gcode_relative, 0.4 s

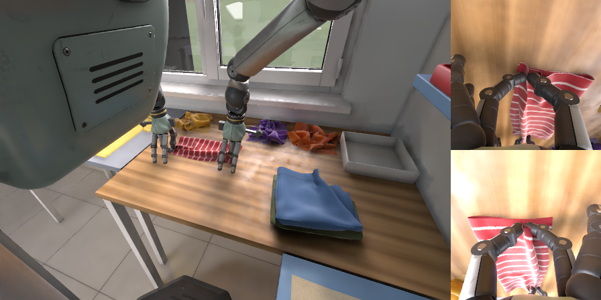R 505 -76 18, 1 9 -100, -100 -6 -2, 0, tips 0 -12 144, 23 87 140, 0 6 146, -23 92 137. L 477 177 20, 1 -10 -99, 100 5 0, 0, tips 0 11 145, 23 -87 141, 0 -6 146, -23 -86 141. Base. Camera -86 -279 482, 76 30 -58, 33 -94 -5

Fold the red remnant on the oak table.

T1 G91 G1 X-3.8 Y-0.2 Z0.5 A0.0 B0.0 C0.0 S52.7
T1 M100 (thumb) 0.0 -19.5 0.8
T1 M100 (index) 0.0 4.1 -3.7
T1 M100 (middle) 0.0 19.8 1.5
T1 M100 (ring) 0.0 4.6 -3.7
T2 G91 G1 X0.0 Y0.0 Z0.0 A0.0 B0.0 C0.0 S19.1
T2 M100 (thumb) 0.0 10.2 2.5
T2 M100 (index) 0.0 -5.1 -4.1
T2 M100 (middle) 0.0 -14.8 3.6
T2 M100 (ring) 0.0 -7.4 -6.1
